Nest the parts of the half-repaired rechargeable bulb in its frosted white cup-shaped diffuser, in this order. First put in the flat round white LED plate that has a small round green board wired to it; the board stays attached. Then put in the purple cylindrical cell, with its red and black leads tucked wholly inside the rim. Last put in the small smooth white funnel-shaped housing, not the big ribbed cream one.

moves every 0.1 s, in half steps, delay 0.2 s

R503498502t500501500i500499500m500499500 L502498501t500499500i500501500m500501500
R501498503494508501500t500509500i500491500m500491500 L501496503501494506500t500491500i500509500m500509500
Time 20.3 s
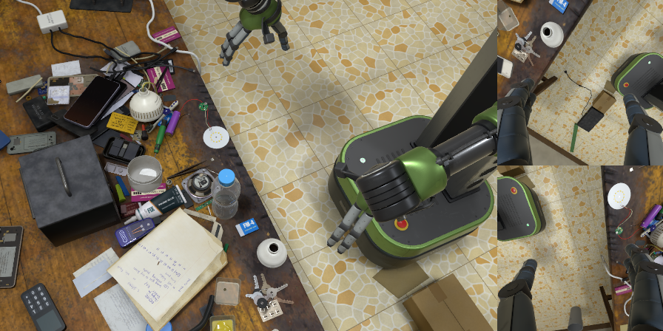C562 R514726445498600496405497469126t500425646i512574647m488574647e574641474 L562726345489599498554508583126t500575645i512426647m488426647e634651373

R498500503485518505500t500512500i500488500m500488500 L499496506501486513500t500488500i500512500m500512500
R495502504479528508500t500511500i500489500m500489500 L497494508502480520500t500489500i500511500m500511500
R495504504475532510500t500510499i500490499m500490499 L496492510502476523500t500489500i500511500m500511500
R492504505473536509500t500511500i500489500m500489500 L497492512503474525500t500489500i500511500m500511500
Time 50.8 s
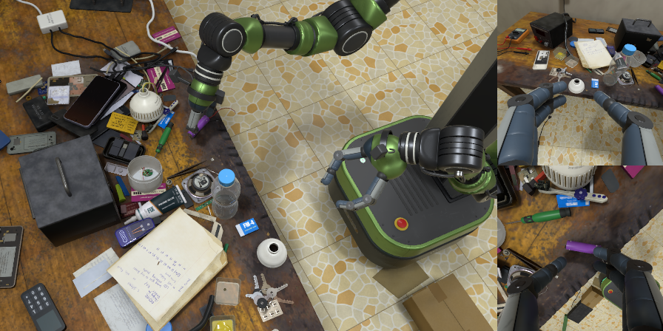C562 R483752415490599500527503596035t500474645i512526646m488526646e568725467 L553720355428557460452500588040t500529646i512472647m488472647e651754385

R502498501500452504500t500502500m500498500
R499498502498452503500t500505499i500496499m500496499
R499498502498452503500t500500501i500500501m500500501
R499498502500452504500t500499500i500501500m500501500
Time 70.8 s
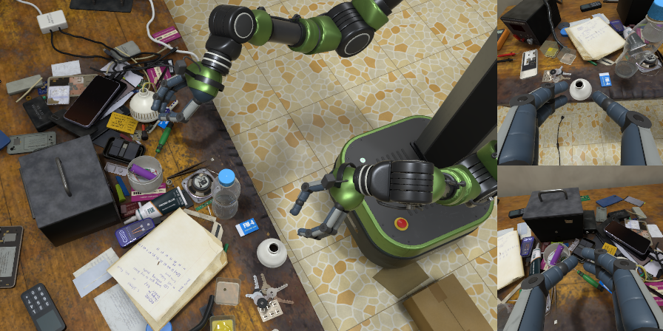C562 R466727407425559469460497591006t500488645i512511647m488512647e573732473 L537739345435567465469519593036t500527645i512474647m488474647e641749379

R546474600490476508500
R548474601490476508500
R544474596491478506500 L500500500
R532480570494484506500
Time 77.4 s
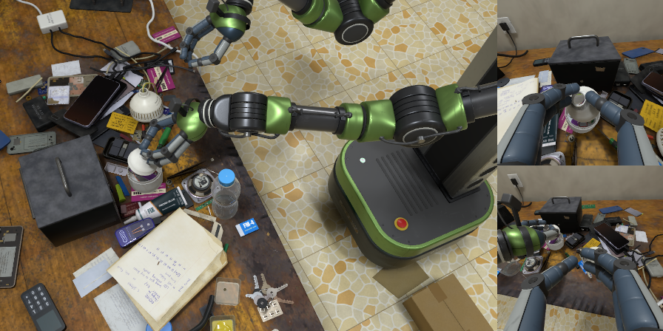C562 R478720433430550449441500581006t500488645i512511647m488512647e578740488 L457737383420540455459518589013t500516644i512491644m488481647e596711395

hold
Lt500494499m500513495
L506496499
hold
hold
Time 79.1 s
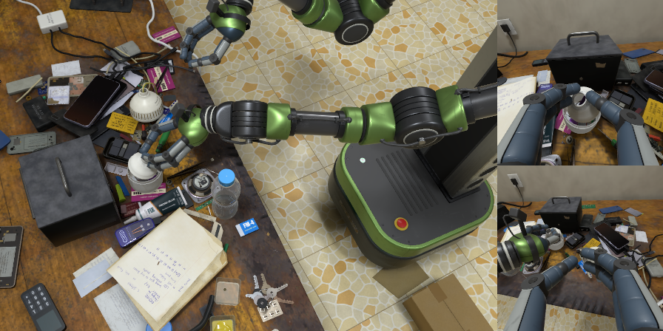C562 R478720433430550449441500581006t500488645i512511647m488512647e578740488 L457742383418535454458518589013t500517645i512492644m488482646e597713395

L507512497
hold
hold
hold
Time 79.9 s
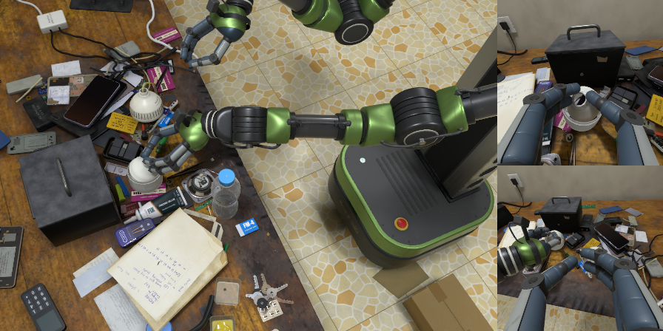C562 R478720433430550449441500581006t500488645i512511647m488512647e578740488 L458744382418535454458518589013t500517645i512492644m488482646e597713395

Lt500496499m500506498
Lt500499500m500501500
Lt500502500i500498500m500499500
Lt500503500i500497500m500498500
Lt500504499i500495500m500497499
Lt500508500i500488501m500492500
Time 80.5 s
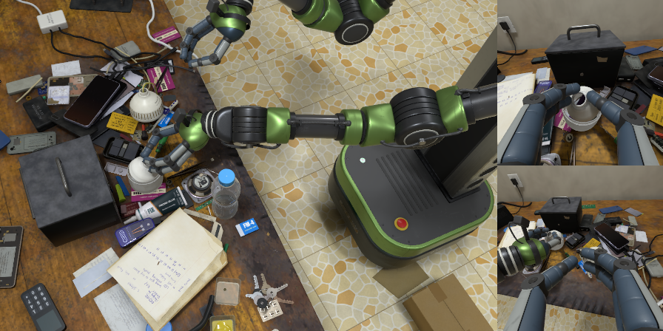C562 R478720433430550449441500581006t500488645i512511647m488512647e578740488 L458744382418535454458518589016t500519645i512491644m488481647e597713395

Li500487502m500494500
Li500489502
Li500493501
Li500496501
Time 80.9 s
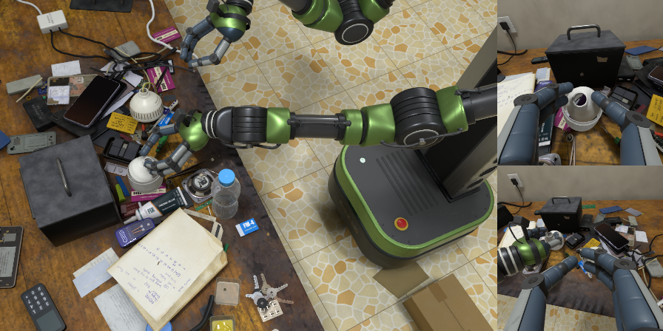C562 R478720433430550449441500581006t500488645i512511647m488512647e578740488 L458744382418535454458518589033t500526645i512478645m488474646e597713395

L509490501
L517476503
L525462506
L528452508
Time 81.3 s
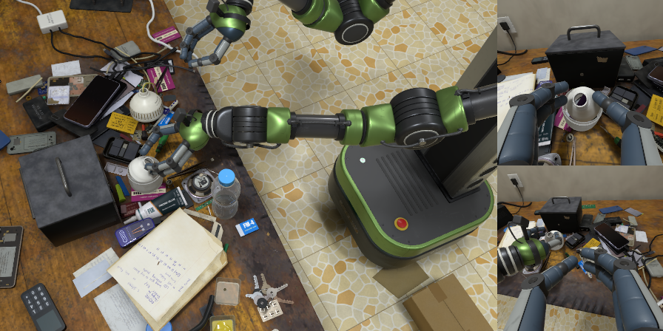C562 R478720433430550449441500581006t500488645i512511647m488512647e578740488 L458743383418535454458518589035t500527645i512475646m488474646e598715395

L529436511
L529422514
L534412514504498498500
L544412513510496495500
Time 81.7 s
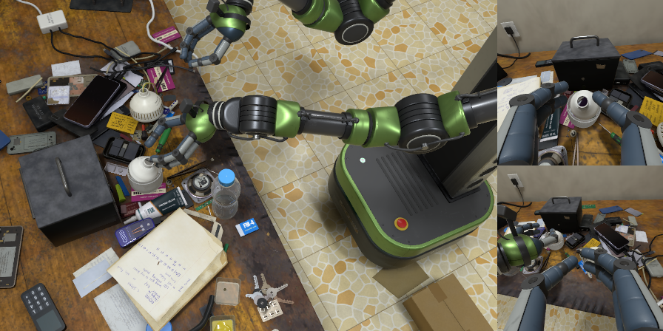C562 R478720433430550449441500581006t500488645i512511647m488512647e578740488 L463732385418535455458518589035t500527645i512475646m488474646e602720396

L557414510518494490500
L570422509528490485500
L581428506533488481500
L587430505537486478500
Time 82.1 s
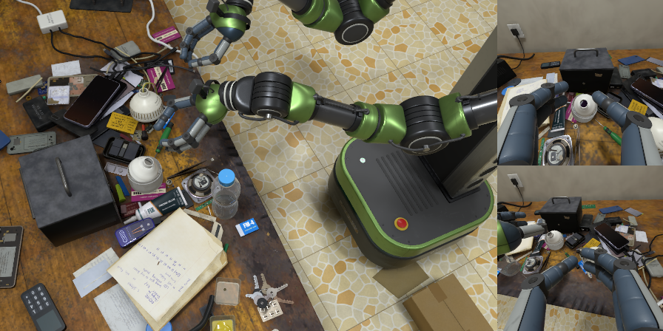C562 R478720433430550449441500581006t500488645i512511647m488512647e578740488 L470721387421542456457512589035t500527645i512475646m488474646e604723396

L576444503532488482500
L551464501522492488500
hold
hold
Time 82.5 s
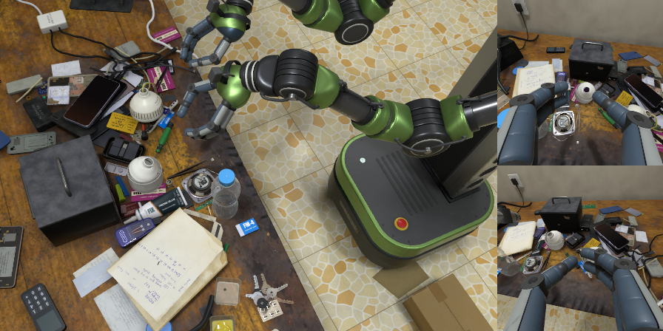C562 R478720433430550449441500581006t500488645i512511647m488512647e578740488 L482712388428557460452501588035t500527645i512475646m488474646e605724396

hold
hold
hold
hold
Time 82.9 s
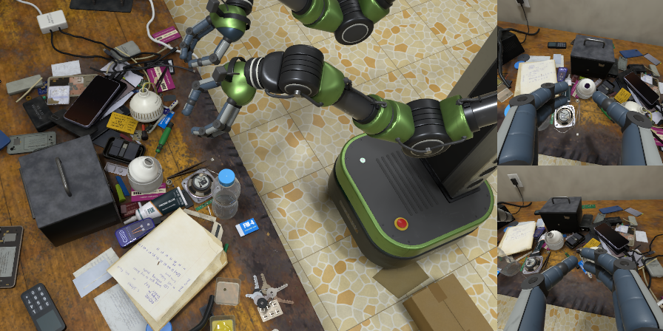C562 R478720433430550449441500581006t500488645i512511647m488512647e578740488 L483712388429559460451500587035t500527645i512475646m488474646e605724396

hold
hold
hold
hold
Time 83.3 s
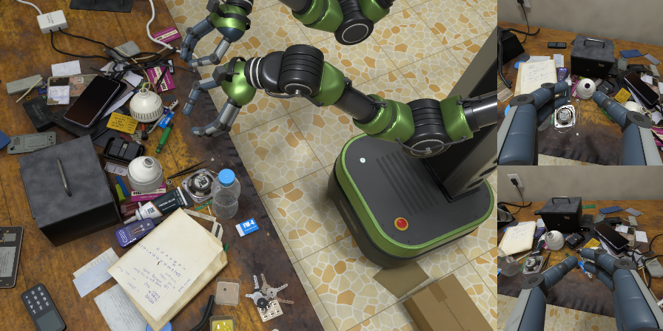C562 R478720433430550449441500581006t500488645i512511647m488512647e578740488 L483712388429559460451500587035t500527645i512475646m488474646e605724396

hold
hold
hold
hold
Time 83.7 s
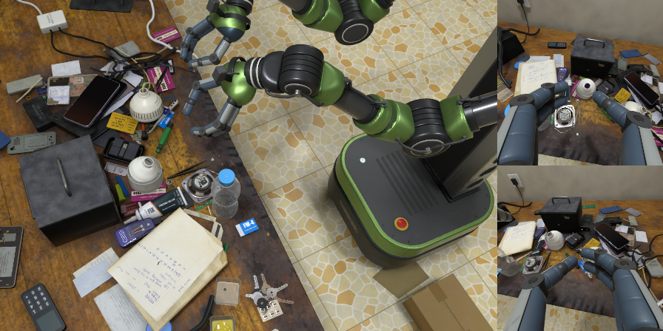C562 R478720433430550449441500581006t500488645i512511647m488512647e578740488 L483712388429559460451500587035t500527645i512475646m488474646e605724396

done
